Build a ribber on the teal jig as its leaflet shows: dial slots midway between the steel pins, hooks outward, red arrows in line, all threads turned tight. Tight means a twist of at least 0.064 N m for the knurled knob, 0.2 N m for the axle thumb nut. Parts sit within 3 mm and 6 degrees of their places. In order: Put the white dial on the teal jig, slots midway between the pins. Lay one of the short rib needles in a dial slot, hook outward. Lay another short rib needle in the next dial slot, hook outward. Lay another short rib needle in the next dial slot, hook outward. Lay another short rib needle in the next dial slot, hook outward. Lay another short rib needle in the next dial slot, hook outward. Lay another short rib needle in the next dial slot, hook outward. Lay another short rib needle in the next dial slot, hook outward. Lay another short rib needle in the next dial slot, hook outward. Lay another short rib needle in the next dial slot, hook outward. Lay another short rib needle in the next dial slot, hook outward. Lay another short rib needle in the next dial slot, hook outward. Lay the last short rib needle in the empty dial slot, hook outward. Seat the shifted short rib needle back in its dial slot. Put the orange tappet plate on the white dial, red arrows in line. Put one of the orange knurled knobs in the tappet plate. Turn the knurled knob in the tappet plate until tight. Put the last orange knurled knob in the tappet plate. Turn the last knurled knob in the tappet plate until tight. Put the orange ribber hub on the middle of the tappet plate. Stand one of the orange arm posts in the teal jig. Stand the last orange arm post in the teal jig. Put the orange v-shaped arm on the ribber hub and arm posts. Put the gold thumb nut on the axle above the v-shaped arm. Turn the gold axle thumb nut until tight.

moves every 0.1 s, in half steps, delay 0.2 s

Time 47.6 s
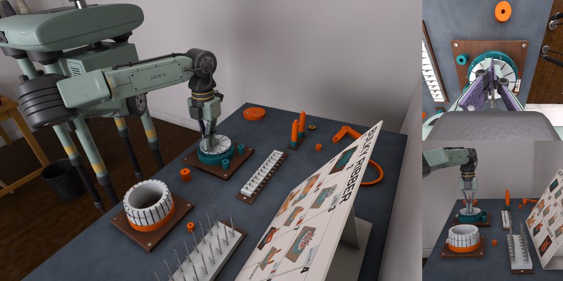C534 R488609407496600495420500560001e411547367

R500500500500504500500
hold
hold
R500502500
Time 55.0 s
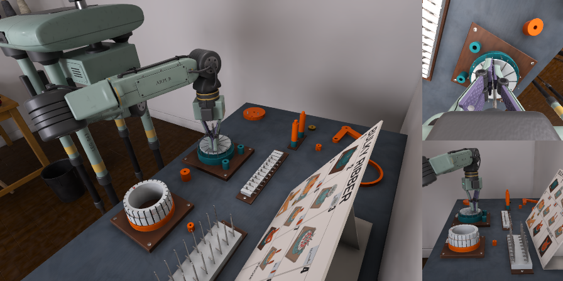C534 R492609405500600495401500515001e414553364

hold
R500502500
R500504500
R500506500
hold
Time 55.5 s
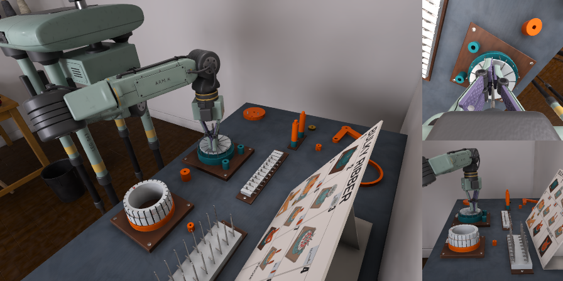C534 R492609405500600495401500515001e414553364

R500506500
hold
hold
hold
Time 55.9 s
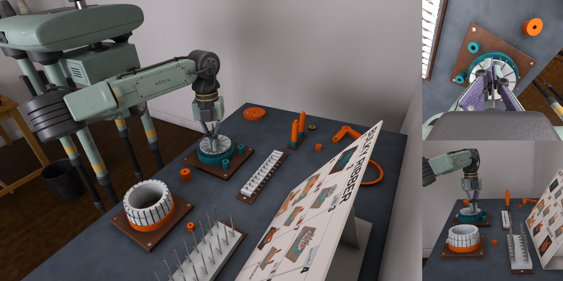C534 R492609405500600495401501515001e414554364

R500500500
R500496500
R503494501
R504496500
R508498498498500501500
R508500498
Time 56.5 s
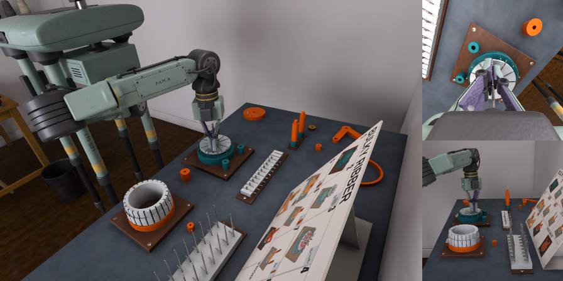C534 R492609405500600495401500515001e414553364

hold
hold
hold
R496502500
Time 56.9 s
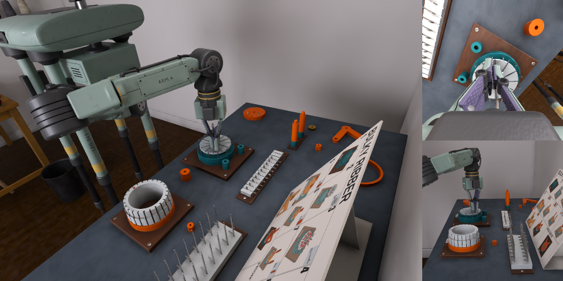C534 R493609405499600494401500515001e415553364

R492502502
R494502501
hold
hold
hold
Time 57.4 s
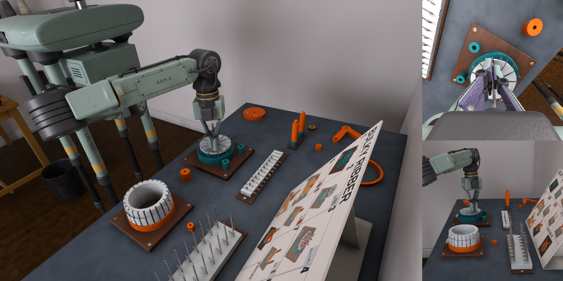C534 R492609405499600494401500515001e414553364

R500500500500498500500
R500500500500496500500
hold
hold
R500502500
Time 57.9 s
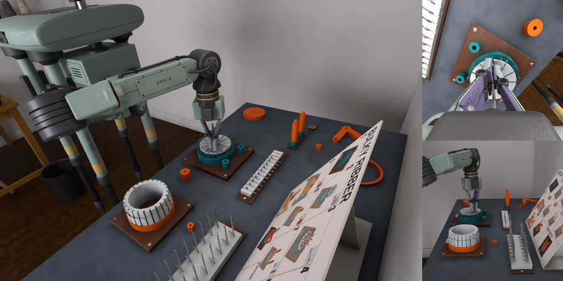C534 R492609405499600494401500514001e414553364

R500504500
R500504500
R500504500
hold
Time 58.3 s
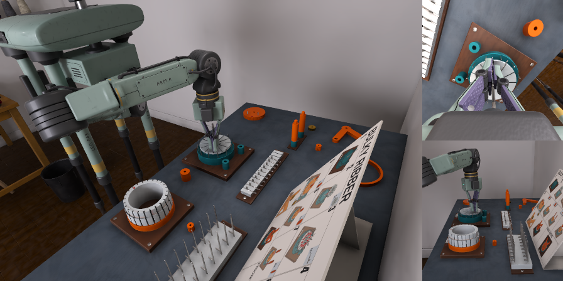C534 R492609405499600494401500513001e414554364

hold
R500500500
R500496500
R503496501498502501500
R504496500498504501500
R504500500
R504500498
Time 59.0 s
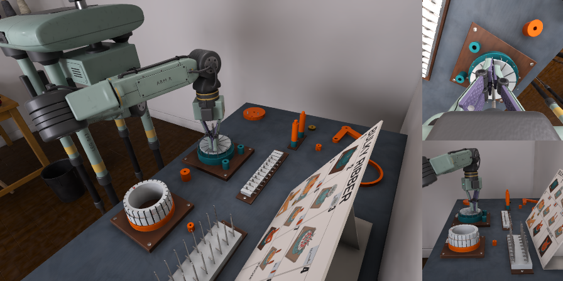C534 R493609405499600493401500514001e415553364

R504500498499500498500
hold
R500500500
hold
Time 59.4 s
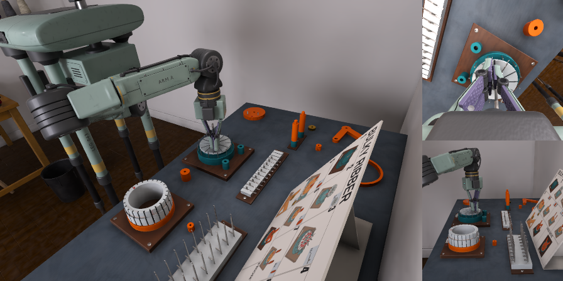C534 R493609405499600493401500515001e416553364

R498500501
R494500501
R492500502500498500500
R494500501
hold
